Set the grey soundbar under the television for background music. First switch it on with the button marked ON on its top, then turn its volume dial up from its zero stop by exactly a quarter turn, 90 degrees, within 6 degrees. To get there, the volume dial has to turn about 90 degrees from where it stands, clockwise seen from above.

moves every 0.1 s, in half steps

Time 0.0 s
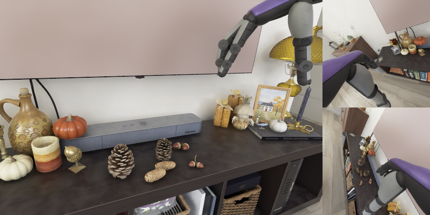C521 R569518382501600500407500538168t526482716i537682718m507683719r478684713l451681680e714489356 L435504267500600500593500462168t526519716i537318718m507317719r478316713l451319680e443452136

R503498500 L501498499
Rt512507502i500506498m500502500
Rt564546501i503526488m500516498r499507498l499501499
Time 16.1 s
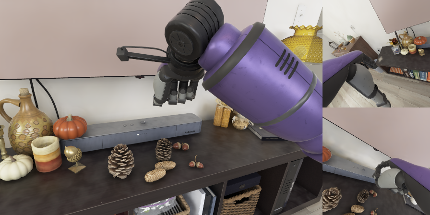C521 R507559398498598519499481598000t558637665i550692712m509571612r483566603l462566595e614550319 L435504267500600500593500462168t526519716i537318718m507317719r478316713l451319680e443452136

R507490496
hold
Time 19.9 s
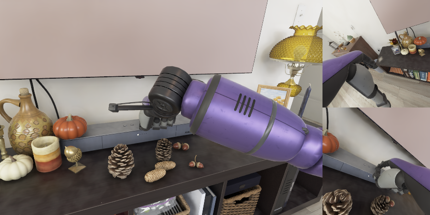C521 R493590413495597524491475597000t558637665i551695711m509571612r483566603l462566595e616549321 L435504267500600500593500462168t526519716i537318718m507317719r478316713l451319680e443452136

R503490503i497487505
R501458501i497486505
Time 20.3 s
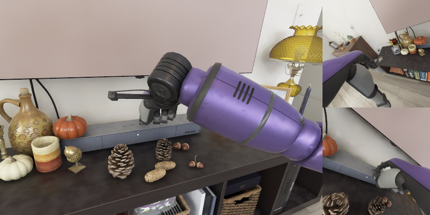C521 R494584412497598519491480598000t558637665i548682716m509571612r483566603l462566595e613549323 L435504267500600500593500462168t526519716i537318718m507317719r478316713l451319680e443452136

R547444459i501508497
R552434456i502510497e511502500
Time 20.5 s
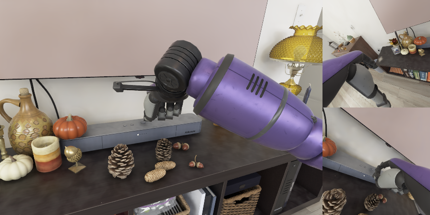C521 R499578408497598519491481598000t558637665i549685715m509571612r483566603l462566595e616550321 L435504267500600500593500462168t526519716i537318718m507317719r478316713l451319680e443452136

R552424456e506500506
R550420462i501503499e496496507
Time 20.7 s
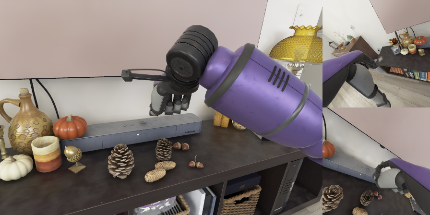C521 R505570403496598519492481598000t558637665i550692713m509571612r483566603l462566595e620550321 L435504267500600500593500462168t526519716i537318718m507317719r478316713l451319680e443452136

R541432470e484494510
R530446479
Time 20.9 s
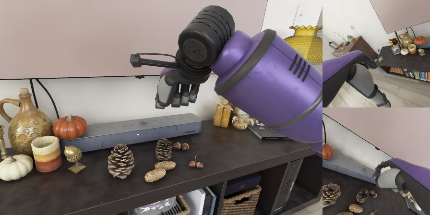C521 R509562399496598519492481598000t558637665i550692713m509571612r483566603l462566595e622550321 L435504267500600500593500462168t526519716i537318718m507317719r478316713l451319680e443452136

R517472489
hold
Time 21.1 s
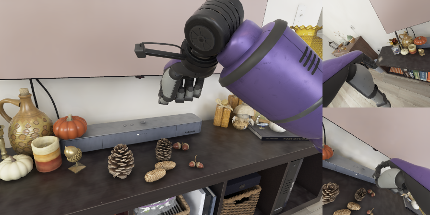C521 R511558398497598518491482598000t558637665i550692713m509571612r483566603l462566595e622550321 L435504267500600500593500462168t526519716i537318718m507317719r478316713l451319680e443452136

R501498501
hold
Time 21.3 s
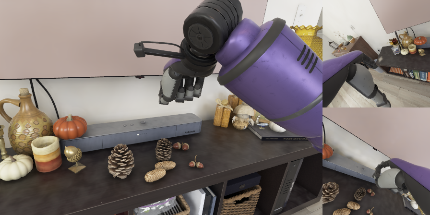C521 R511559398498598517492482598000t558637665i550692713m509571612r483566603l462566595e621550321 L435504267500600500593500462168t526519716i537318718m507317719r478316713l451319680e443452136

Rt500499500
Rt499488514i498499501m500498507r500499501
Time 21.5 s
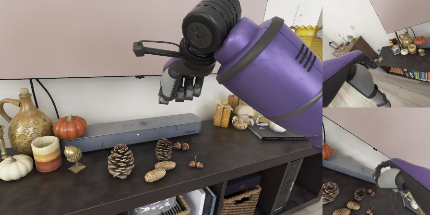C521 R511558398498598517492483598000t558637665i550692713m509571612r483566603l462566595e620550322 L435504267500600500593500462168t526519716i537318718m507317719r478316713l451319680e443452136

Rt494452542i493496503m500499538r500492518l501497506
Rt485405554i489492505m499544591r498516578l502495545
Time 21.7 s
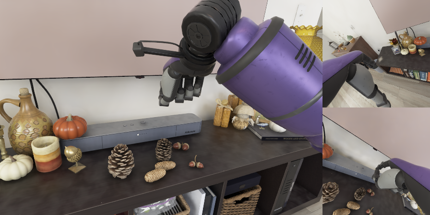C521 R511558398498599517492483598000t556622682i548691714m509567624r483563607l462565597e620550322 L435504267500600500593500462168t526519716i537318718m507317719r478316713l451319680e443452136

Rt474368536i489486506m498600595r493568606l496533587
Rt477401513i493493503m498597562r496617584l488602580
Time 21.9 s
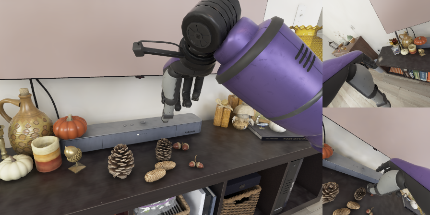C521 R511558398499599517491483598076t543545721i540684717m508609703r481578681l463561645e620550322 L435504267500600500593500462168t526519716i537318718m507317719r478316713l451319680e443452136

Rt483439496i497498501m499560516r498595533l487615538
Rt493476494m500528500r501546502l496572500
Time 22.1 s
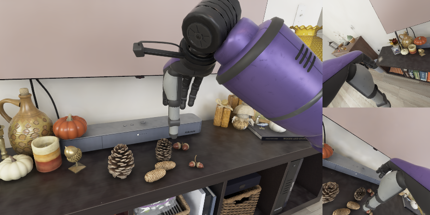C521 R511558398498598517491483598155t529493720i537682718m507666720r478664716l452652691e620550322 L435504267500600500593500462168t526519716i537318718m507317719r478316713l451319680e443452136

Ri500501500m500517500r500520497l499527490
Rm500512500l500510495
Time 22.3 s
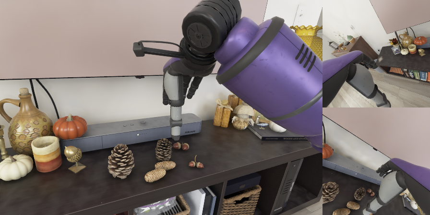C521 R511558398498598517491483598168t527482716i537682718m507681720r478679714l452675683e620550322 L435504267500600500593500462168t526519716i537318718m507317719r478316713l451319680e443452136

hold
Rt500499500
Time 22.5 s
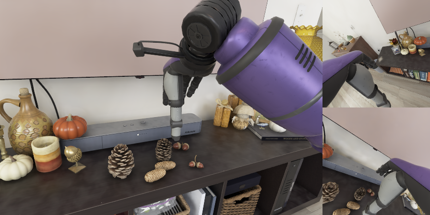C521 R511558398499598517491483598168t527481716i537681719m507683720r478683713l451679681e620550322 L435504267500600500593500462168t526519716i537318718m507317719r478316713l451319680e443452136

Rl500502499
hold
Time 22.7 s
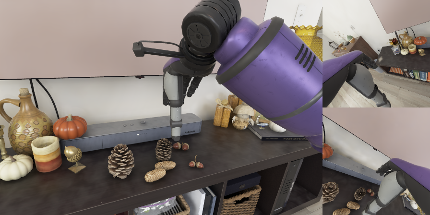C521 R511558398499599517492483598168t526481716i537681719m507683720r478683713l451679681e620550322 L435504267500600500593500462168t526519716i537318718m507317719r478316713l451319680e443452136

hold
hold
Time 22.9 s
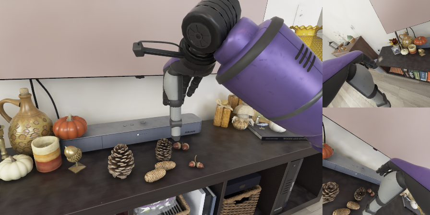C521 R511558398499599517492483598168t526481716i537681719m507683720r478683713l451681680e620550322 L435504267500600500593500462168t526519716i537318718m507317719r478316713l451319680e443452136

hold
hold
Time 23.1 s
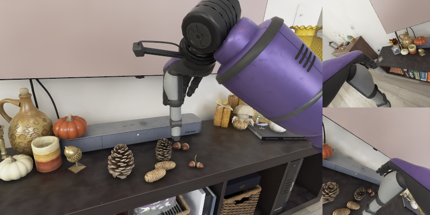C521 R511558398499599517492483598168t526481716i537681719m507683720r478683713l451681680e620550322 L435504267500600500593500462168t526519716i537318718m507317719r478316713l451319680e443452136

hold
hold
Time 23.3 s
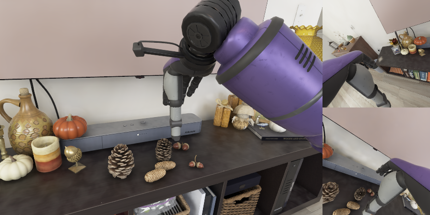C521 R511558398499599517492483598168t526481716i537681719m507683720r478683713l451681680e620550322 L435504267500600500593500462168t526519716i537318718m507317719r478316713l451319680e443452136

hold
hold
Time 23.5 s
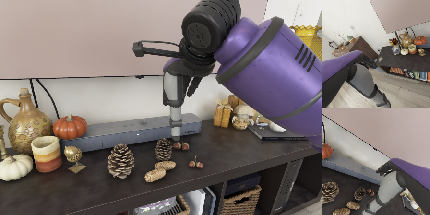C521 R511558398499599517492483598168t526481716i537681719m507683720r478683713l451681680e620550322 L435504267500600500593500462168t526519716i537318718m507317719r478316713l451319680e443452136

done
